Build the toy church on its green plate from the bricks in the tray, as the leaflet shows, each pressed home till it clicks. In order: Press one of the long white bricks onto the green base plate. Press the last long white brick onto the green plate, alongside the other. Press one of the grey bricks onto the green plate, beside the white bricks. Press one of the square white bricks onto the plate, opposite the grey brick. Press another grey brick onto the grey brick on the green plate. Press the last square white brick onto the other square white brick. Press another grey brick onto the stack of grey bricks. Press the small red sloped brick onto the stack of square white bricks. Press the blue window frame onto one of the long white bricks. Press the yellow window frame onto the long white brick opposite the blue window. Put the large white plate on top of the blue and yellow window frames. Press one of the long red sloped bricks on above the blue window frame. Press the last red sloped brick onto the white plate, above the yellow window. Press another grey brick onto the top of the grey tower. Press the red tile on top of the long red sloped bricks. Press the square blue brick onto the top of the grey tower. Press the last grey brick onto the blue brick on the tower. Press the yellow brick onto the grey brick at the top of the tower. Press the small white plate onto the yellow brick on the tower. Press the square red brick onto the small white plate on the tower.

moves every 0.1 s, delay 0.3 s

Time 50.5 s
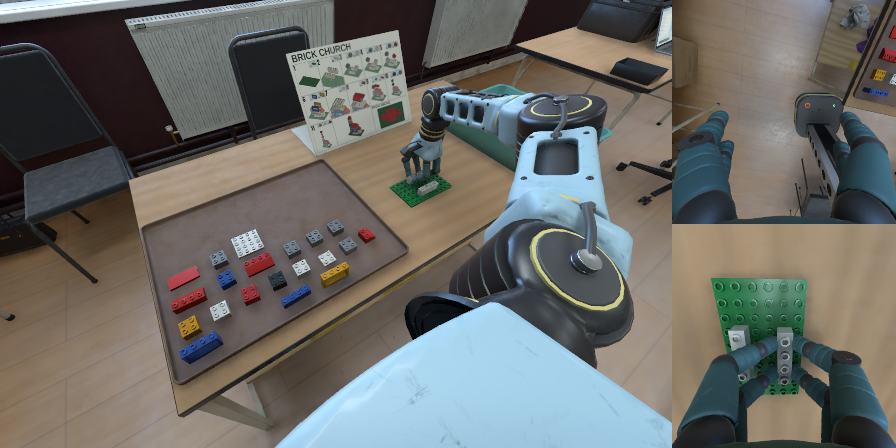C549 R558627409499600503446496584008t518489630i519513630m481513630r481488630e574549335 L376556237500600500572500569112t519566631i519434631m481434631r481566631e392528166 E456550

R500501499
hold
hold
R500502499
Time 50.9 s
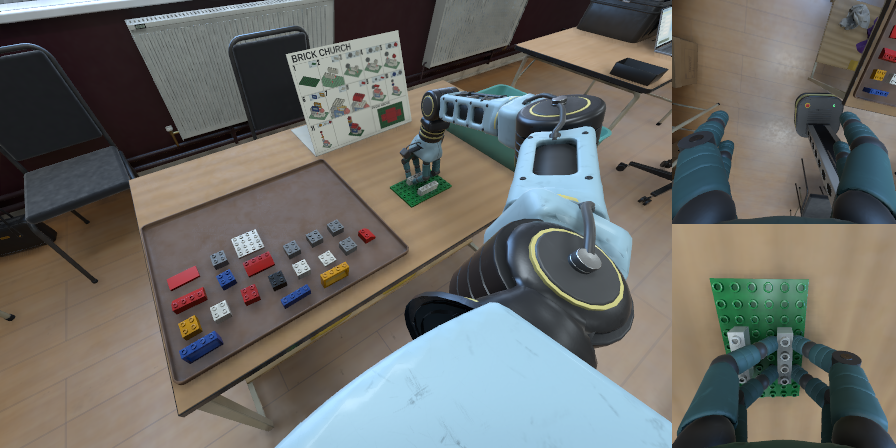C549 R558628409499600504446496584008t518489630i519513630m481513630r481488630e574549335 L376556237500600500572500569112t519566631i519434631m481434631r481566631e392528167 E456550

R500504499
R500506499
R500508499
R500509499
R500509499
hold
Rt500527483i500459468m500459468
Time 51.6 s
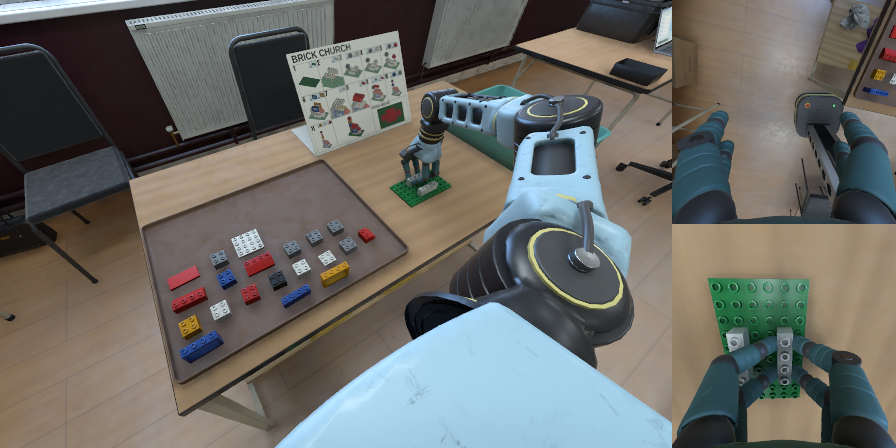C549 R558629409499600504446496584008t518489629i519513630m481513630r481488630e573550336 L376556237500600500572500569112t519566631i519434631m481434631r481566631e392528167 E456550

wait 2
R501506499t500515493i500476488m500476488r500523488
R501504499t500500501i500499500m500499500r500499500
R501502499t500498500i500502500m500502500r500498500
R500501499t500496500i500504500m500504500r500496500
